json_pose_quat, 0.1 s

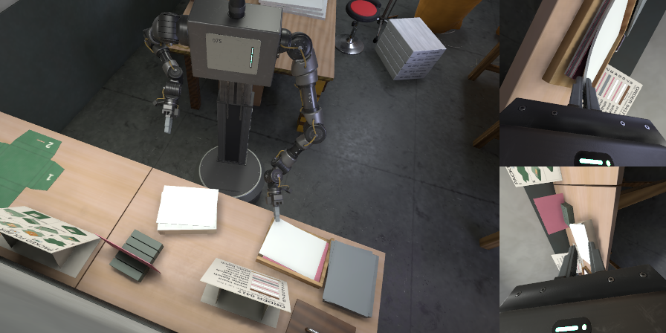R 257 -299 207, 87 0 -50, -50 0 -87, 22. L 590 296 61, 86 22 -46, 43 17 89, 4. Base. Camera 1125 110 1386, -52 1 -85, -10 99 8
{"right": {"position": [0.257, -0.299, 0.207], "rotation": [0.354, -0.612, 0.613, -0.352], "gripper": 0.022}, "left": {"position": [0.590, 0.296, 0.061], "rotation": [0.334, 0.503, 0.690, 0.399], "gripper": 0.004}, "base": [0.000, 0.000, 0.000]}

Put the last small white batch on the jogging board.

{"right": {"position": [0.258, -0.299, 0.207]}, "left": {"position": [0.593, 0.297, 0.061], "rotation": [0.334, 0.503, 0.689, 0.401], "gripper": 0.000}}
